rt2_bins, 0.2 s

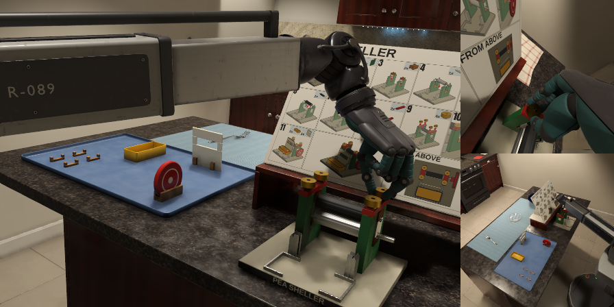R 727 -245 142, 0 0 -100, 11 -99 0, 11, tips 9 35 120, 27 61 123, 3 61 122, -8 29 70, -16 30 61. Base. Camera 88 -541 381, 67 69 -29, 73 -68 7

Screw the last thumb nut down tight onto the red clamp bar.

0 128 128 128 128 128 101 253 129 129 127 128 127 127 128 128 128 128 127 126 127 128 127 128 128 128
